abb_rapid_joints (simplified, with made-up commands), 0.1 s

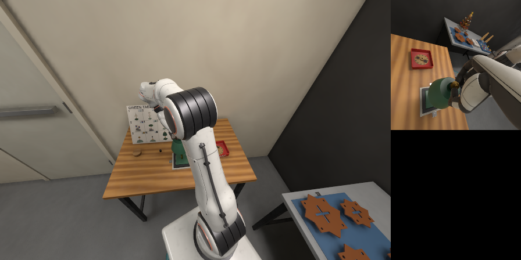R joints -3 22 90 -61 125 110, 523 -61 247, 1 0 -100, -86 -51 0, 9, tips 25 45 154, 25 87 156, 9 64 89, -14 60 80, -31 59 72. Torso joints 485. Camera 15 116 797, 64 -36 -68, -49 -87 0
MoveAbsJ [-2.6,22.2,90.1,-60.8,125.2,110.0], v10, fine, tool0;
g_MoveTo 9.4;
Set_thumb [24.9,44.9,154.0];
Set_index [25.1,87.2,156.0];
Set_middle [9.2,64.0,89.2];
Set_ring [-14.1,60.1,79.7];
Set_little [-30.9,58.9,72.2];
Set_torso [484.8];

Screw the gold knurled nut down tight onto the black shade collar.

MoveAbsJ [3.0,27.1,83.0,-54.4,135.2,121.6], v300, fine, tool0;
g_MoveTo 0.0;
Set_thumb [25.2,49.8,152.4];
Set_index [26.0,81.7,153.6];
Set_middle [9.3,64.0,89.1];
Set_ring [-14.3,60.4,79.3];
Set_little [-30.3,58.7,72.9];
